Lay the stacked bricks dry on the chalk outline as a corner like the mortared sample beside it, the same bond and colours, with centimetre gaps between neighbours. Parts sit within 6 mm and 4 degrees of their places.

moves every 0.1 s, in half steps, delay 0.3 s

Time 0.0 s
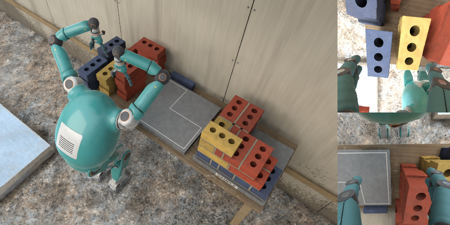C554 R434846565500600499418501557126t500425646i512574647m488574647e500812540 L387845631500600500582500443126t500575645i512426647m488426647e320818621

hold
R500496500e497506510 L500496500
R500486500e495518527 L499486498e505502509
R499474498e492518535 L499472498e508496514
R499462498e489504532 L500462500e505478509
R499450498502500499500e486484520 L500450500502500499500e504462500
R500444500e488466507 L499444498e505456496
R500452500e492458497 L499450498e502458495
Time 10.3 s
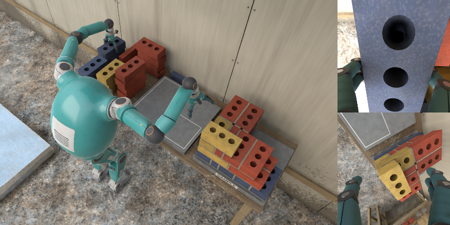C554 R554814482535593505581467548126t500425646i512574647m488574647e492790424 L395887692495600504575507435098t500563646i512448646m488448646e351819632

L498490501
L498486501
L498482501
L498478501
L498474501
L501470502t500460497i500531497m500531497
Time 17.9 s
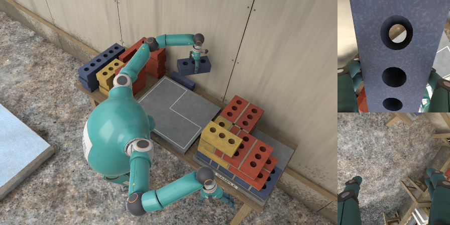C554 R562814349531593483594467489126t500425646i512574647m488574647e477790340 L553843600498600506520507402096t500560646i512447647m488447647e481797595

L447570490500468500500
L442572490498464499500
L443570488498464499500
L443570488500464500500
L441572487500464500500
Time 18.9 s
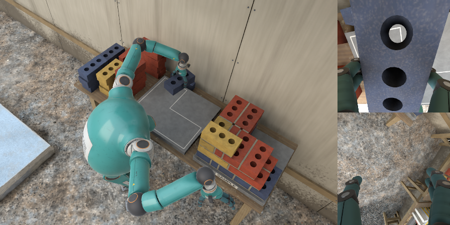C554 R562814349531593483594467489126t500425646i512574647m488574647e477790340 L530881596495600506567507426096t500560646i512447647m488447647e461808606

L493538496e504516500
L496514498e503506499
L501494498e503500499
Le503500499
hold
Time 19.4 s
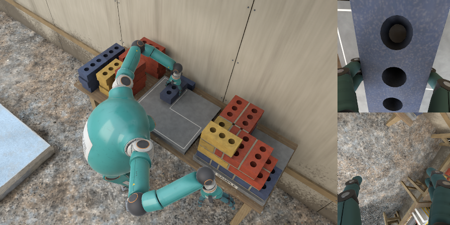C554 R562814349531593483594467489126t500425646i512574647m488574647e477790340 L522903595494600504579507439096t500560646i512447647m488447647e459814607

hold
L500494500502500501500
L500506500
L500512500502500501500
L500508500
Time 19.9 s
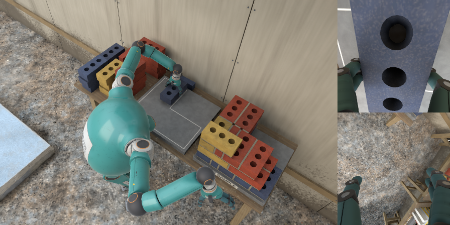C554 R562814349531593483594467489126t500425646i512574647m488574647e477790340 L522904595494600504579507439096t500560646i512447647m488447647e459814607

hold
L499488497
hold
hold
hold
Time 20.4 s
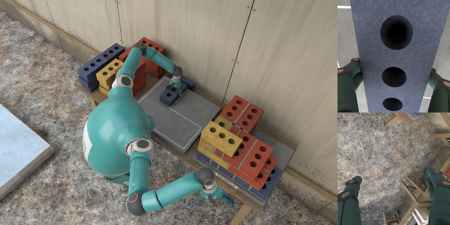C554 R562814349531593483594467489126t500425646i512574647m488574647e477790340 L522909595493600506579509439096t500560646i512447647m488447647e461817607

hold
L500484500
L502484501
hold
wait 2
L499496497t500471500i500524499m500524499
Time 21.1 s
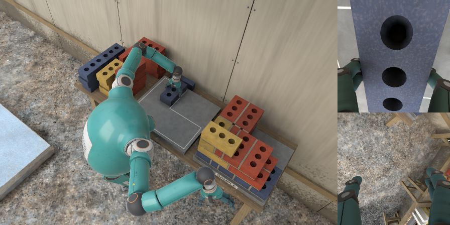C554 R562814349531593483594467489126t500425646i512574647m488574647e477790340 L522909596493600506579509439096t500560646i512447647m488447647e461817607

Lt500490501i500508500m500508500
Lt500501500i500499500m500499500
Lt500502500i500498500m500498500
Lt500503500i500497500m500497500
Lt500504500i500497500m500497500
Lt500509500i500488500m500488500
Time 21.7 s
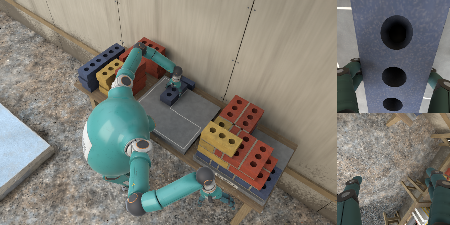C554 R562814349531593483594467489126t500425646i512574647m488574647e477790340 L522909596494600506579508439099t500562645i512446647m488446647e461817607

Lt500505500i500489500m500489500
Lt500502500i500492500
hold
Lt500499500
hold
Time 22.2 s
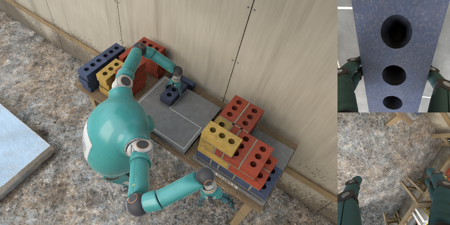C554 R562814348531593483594467489126t500425646i512574647m488574647e477790340 L522909595494600506579508439118t500570645i512435647m488435647e461817607

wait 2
L500498500
L500490500
L500476500
L502448501
L502426501
L503426506499494497500
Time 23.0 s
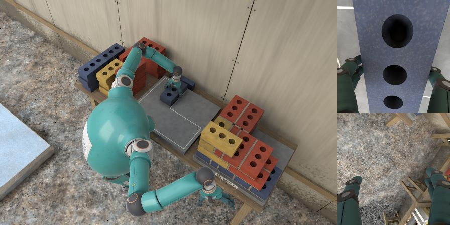C554 R562814348531593483594467489126t500425646i512574647m488574647e477790340 L522908595494600506579508439119t500569645i512432647m488433647e461817607

L507444513497484496500
L511466522495476493500
L514488530494468490500e488486501
L513498532493466487500e486492502
L513498532492466485500e483496502
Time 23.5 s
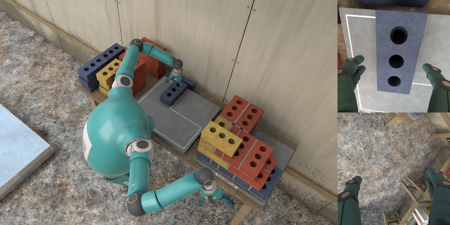C554 R562814348531593483594467489126t500425646i512574647m488574647e477790340 L523892597495600505582506444119t500569645i512433647m488433647e456810607

L512500533493466483500
L513500532495466484500
L513500532498464487500
L516498533498462490500
L516500533499462493500
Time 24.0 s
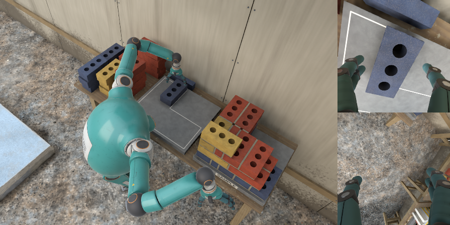C554 R562814348531593483594466489126t500425646i512574647m488574647e477790340 L526890605508600498596492472119t500569645i512433647m488433647e452808608

L516500533502462496500
L517500532501464498500
L517498532500464500500
L516498533500462500500
L516500533500462500500
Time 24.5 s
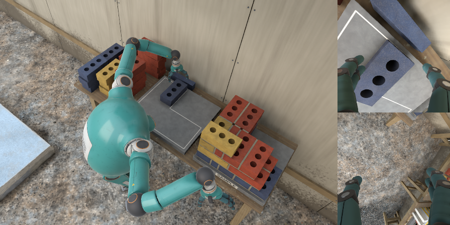C554 R562814348531593483594467489126t500425646i512574647m488574647e477790340 L531891614516599501598484507119t500569645i512433647m488433647e451809608

L516500533500462500500
L517500532502462501500
L516500533502462501500
L516500533500462500500
L516498533500462500500
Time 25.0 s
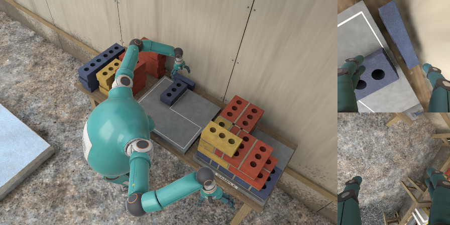C554 R562814348531593483594467489126t500425646i512574647m488574647e477790340 L535890623515599506590484541119t500569645i512433647m488433647e457811607

L517500532500464500500
L515504528503468499500
L512510524503472499500
L507518517500482500500
L502524510500492500500
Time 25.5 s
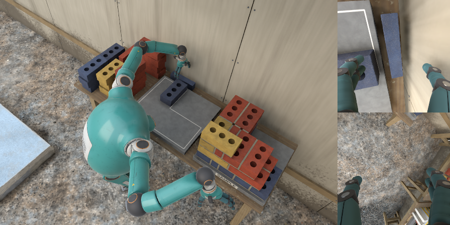C554 R562814348531593483594467489126t500425646i512574647m488574647e477790340 L540890632511599511569485570119t500569645i512433647m488433647e464814606

L501518507t500505499
Lt500506499
Lt500508498
Lt500509498
Lt500502498i500504500m500504500
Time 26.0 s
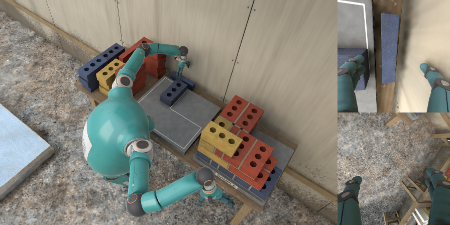C554 R562814348531593483594467489126t500425646i512574647m488574647e477790340 L541894636510599513558484580114t500563647i512433647m488433647e468817605

L501504503499500502500t500493498i500512500m500512500
L499504502496502503500t500492499
L499504497494502503500t500492500i500511500m500511500
L497504496t500495500i500511500m500511500
L497504496496500503500t500496500i500512500m500511500
L497504496496500503500t500495500i500512500m500511500
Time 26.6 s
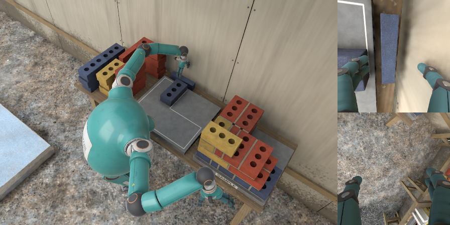C554 R562814349531593483594467489126t500425646i512574647m488574647e477790340 L541895636509599511559486580097t500557646i512443647m488443647e468817604

L499504497496502503500t500494500i500512500m500512500
L498504499495502504500t500492500i500505500m500505500
L498504499495500504500t500492500i500505500m500505500
L498504499496500503500t500491500i500503500m500504500
L498502499496500503500t500496500i500501500m500501500
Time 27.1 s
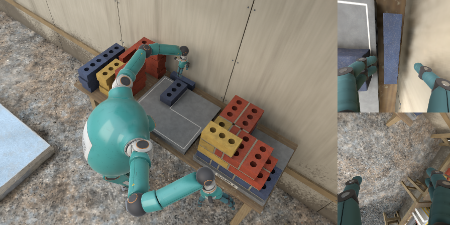C554 R562814348531593483594467489126t500425646i512574647m488574647e477790340 L541896635506600508560490580073t500550646i512459647m488459647e470819604

L500502500496500503500t500494499i500509499m500509499
L502504501496500503500t500497500i500501500m500501500
L502504501496500503500t500492499i500506499m500506499
L501504503496500503500t500499500i500497500m500498500
L503502504496500503500i500498500m500498500
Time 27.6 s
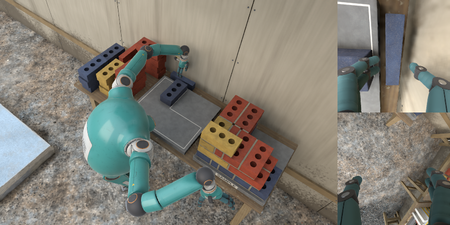C554 R562814348531593483594467489126t500425646i512574647m488574647e477790340 L540897635503600504560495580058t500540646i512465646m488465647e472820603

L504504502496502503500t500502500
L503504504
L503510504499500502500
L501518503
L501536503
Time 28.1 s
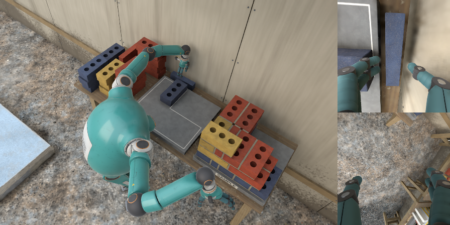C554 R562814348531593483594467489126t500425646i512574647m488574647e477790340 L541898635501600500561499580056t500538645i512464646m488464646e476822601

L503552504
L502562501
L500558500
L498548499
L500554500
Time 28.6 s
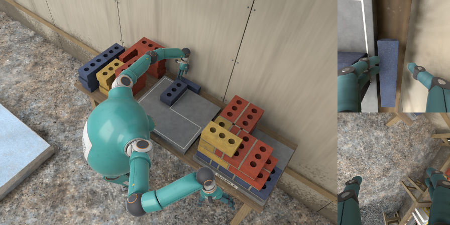C554 R562814348531593483594467489126t500425646i512574647m488574647e477790340 L541907636500600500560500580057t500538645i512464646m488464646e480828599

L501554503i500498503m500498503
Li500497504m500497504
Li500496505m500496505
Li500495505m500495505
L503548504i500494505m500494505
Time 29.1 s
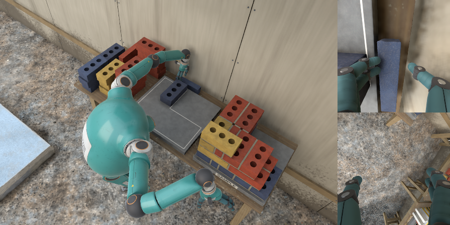C554 R561814347531593483594467489126t500425646i512574647m488574647e477789340 L541909635499600497560503580054t500538645i512466643m488466643e484832595

L504534505i500493505m500493505
L504516505i500492505m500492505
L503498504i500491504m500492504
L502482501i500492503m500492503
L507468495m500494501
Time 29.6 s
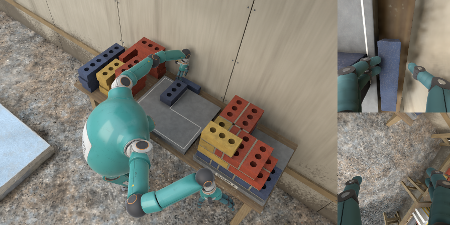C554 R561814348531593483594467489126t500425646i512574647m488574647e477790340 L541909636498600497560504580055t500538645i512466646m488466646e484832596

L514460491i500502498m500502498
L524472481i500505497m500504497
L534484475500498500500
L539490469m500502499
L536494469
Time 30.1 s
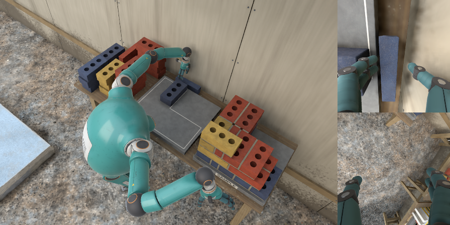C554 R561813348532593483594466489126t500425646i512574647m488574647e477790340 L543902634500600500560500580060t500538645i512460649m488460649e480826599

L527498478
L518502487500498500500
L508504493
hold
hold
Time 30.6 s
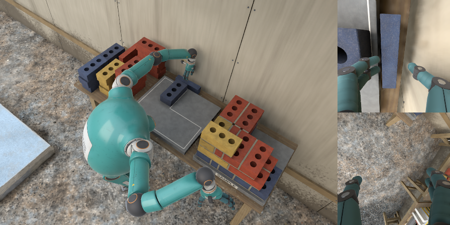C554 R562814348531593483594466489126t500425646i512574647m488574647e477790340 L552900627500600500560500580057t500538645i512464647m488463647e487826594

hold
hold
L499504502
L499506502
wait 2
Lt500496500i500495500m500496500
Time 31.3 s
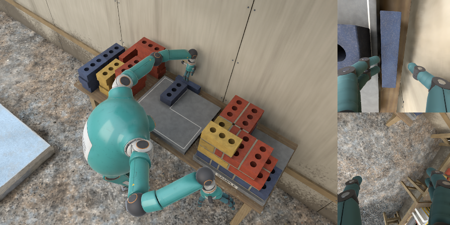C554 R562814348531593483594467489126t500425646i512574647m488574647e477790340 L553900627500600500559500581057t500538645i512464647m488463647e488826594

Lt500486500i500482500m500482500
Lm500483500
hold
hold
Lt500499500
hold
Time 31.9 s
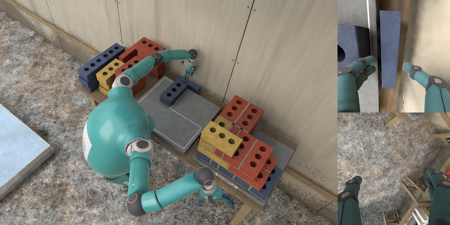C554 R562814348531593483594467489126t500425646i512574647m488574647e477790340 L553900627500600500559500581060t500528646i512451647m488451647e488826594

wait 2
L503512504
L505526507502500501500
L504546505
L501558503
L500552500
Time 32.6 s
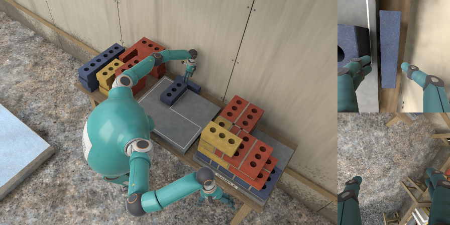C554 R562814348531593483594467489126t500425646i512574647m488574647e477790340 L553901627500600500559500581061t500524645i512446647m488446647e489827593

L500534500
L500516500
hold
hold
L500500500
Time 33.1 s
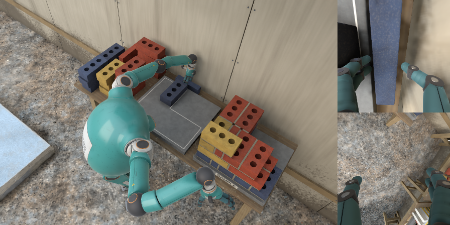C554 R562814348531593483594467489126t500425646i512574647m488574647e477790340 L553913628500600500559500581061t500524645i512446647m488446647e494836586

hold
Lt500485500i500518500m500518500
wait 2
Lt500492500i500514499m500514499
Lt500488497i500520497m500519497
Lt500483495
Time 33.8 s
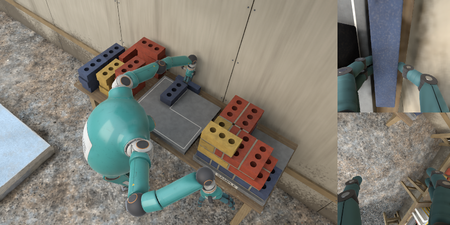C554 R562814348531593483594467489126t500425646i512574647m488574647e477790340 L553914628499600500559500581042t500515646i512455647m488456647e495836586

Lt500479492
Lt500474488
Lt500471485
hold
hold
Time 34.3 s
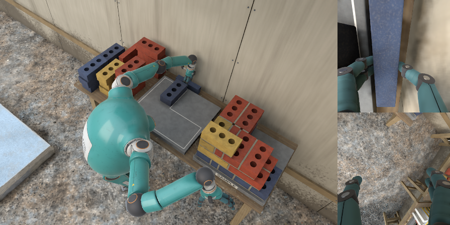C554 R562814348531593483594467489126t500425646i512574647m488574647e477790340 L553914628500600500559500581040t500514648i512457647m488457647e495836586

hold
L500494500
L500488500
L500482500
L500472500
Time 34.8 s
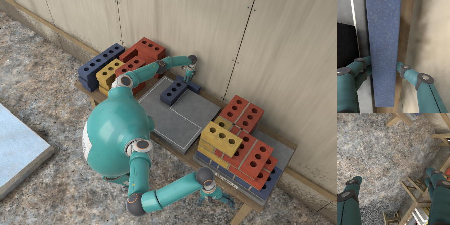C554 R562814348531593483594467489126t500425646i512574647m488574647e477790340 L553914628500600500559500581040t500511647i512454646m488454646e495836586

L500456500
L500444500
L499422497
L499410497
L498402499e489444517
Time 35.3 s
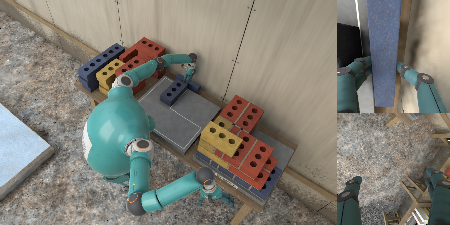C554 R562814349531593483594467489126t500425646i512574647m488574647e477790340 L553909628500600501559499581040t500511647i512454646m488454646e492833589

L499404497e494448508
L499404497e495452504
L499404497e496454503
L499408497e501456498
L498406499e505458494
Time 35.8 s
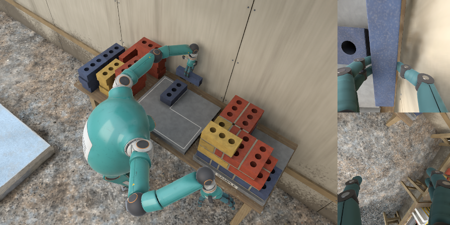C554 R562814349531593483594467489126t500425646i512574647m488574647e477790340 L553886628500600501559499581040t500511647i512454646m488454646e487820594

L501402498e509458487
L499402497e513460484
L499406497e516462479
L499410497e520462474
L499420497e522468471
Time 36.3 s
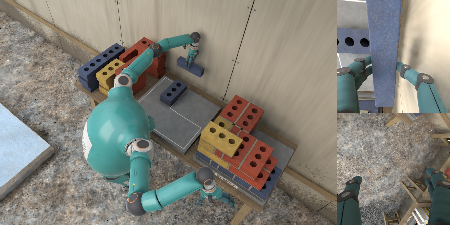C554 R562813349531593483594467489126t500425646i512574647m488574647e477790340 L554862628500600501559499581040t500511647i512454646m488454646e487808594

L499432497e522474471
Re498498499 L497456496e518484478
L497474496e511492483
Le507494488
L497500496
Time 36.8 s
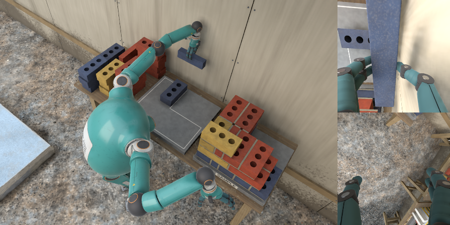C554 R562814349531593483594467489126t500425646i512574647m488574647e478791340 L554843628500600501559500581040t500511647i512454646m488454646e492799588

hold
hold
hold
B499499506
B498498517
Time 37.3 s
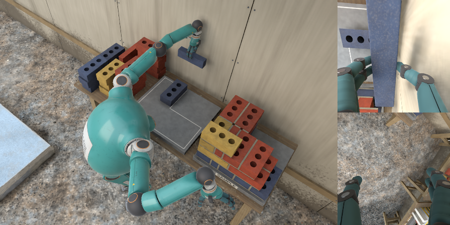C554 R562814349531593483594467489126t500425646i512574647m488574647e477790340 L554841628500600501559500581040t500511647i512454646m488454646e494798586

B496497529
B495496541
B494494550
B493493559
B492492566
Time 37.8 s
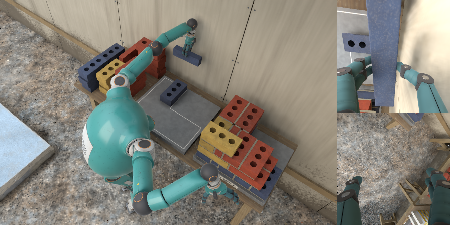C554 R568814355532593485594467495126t500425646i512574647m488574647e483790341 L543841634500600501554500584040t500511647i512454646m488454647e488798588

B492492571
B491491575
B491491577
B491491576
B491492573
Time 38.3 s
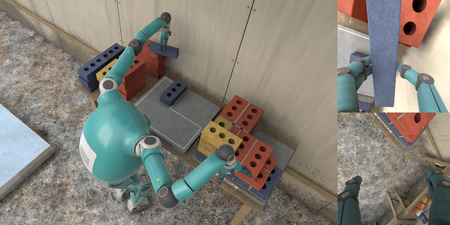C554 R589814383535593493593467518126t500425646i512574647m488574647e508790349 L497841648500600501532500595040t500511647i512454646m488454646e456798590

B492492569
B493492563
B493494555
B494495546
B496496535
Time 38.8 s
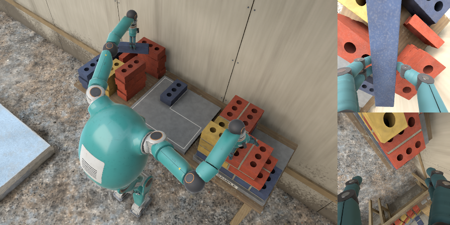C554 R604814421536593503584467543126t500425646i512574647m488574647e536790366 L442841649500600500504500600040t500511647i512454646m488454647e419798582

L500492496498500501500 B497497524
B499499512
hold
hold
L499494496
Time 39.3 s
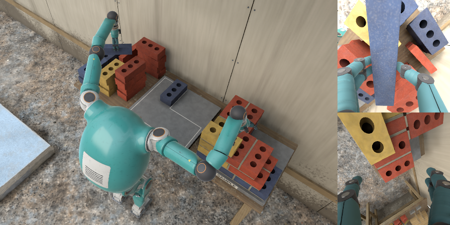C554 R607814441535593508577467554126t500425646i512574647m488574647e550790378 L415841644499600500490500600040t500511647i512454646m488454647e399799573

hold
hold
hold
L504492494498502501500
L508492488498508501500
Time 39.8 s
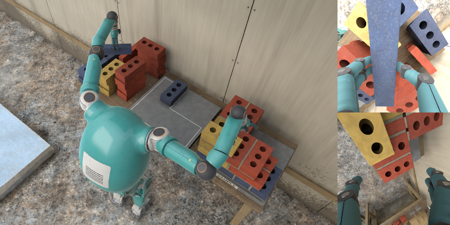C554 R607814441535593508577467554126t500425646i512574647m488574647e550790379 L415841644499600500490500600040t500511647i512454646m488454647e399799573

L518492474499518498500
L525492459499526498500
L532492448497532499500
L539490445497536499500
L541492444497536499500
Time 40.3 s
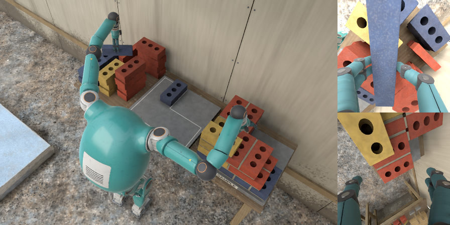C554 R608814442535593508577467554126t500425646i512574647m488574647e550790379 L418841641499600500500500600040t500511647i512454646m488454647e394798573

L542492446497536499500
L538492447497536499500
L538490447499536498500
L540492447497536499500
L540492447498538501500
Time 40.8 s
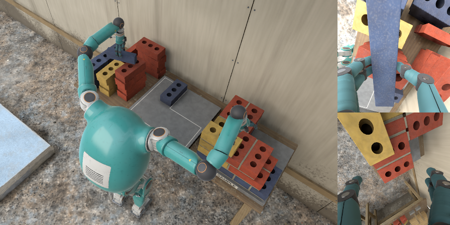C554 R607814441535593508577467554126t500425646i512574647m488574647e550790379 L428841627499600500533500595040t500511647i512454646m488454647e382797571

L540492447498538501500
L537490446497536499500
L538490447497536499500
L540492447498536501500
L540492447498536501500
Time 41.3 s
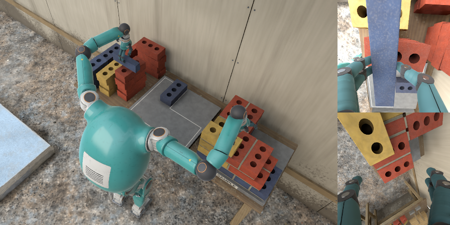C554 R607814441535593508577467554126t500425646i512574647m488574647e550790379 L439841613500600501563500577040t500511647i512454646m488454647e379796570

L538492447498536501500e513490500
L538492447500536500500
L540492447500536500500
L540490447498536501500
L538492447498536501500
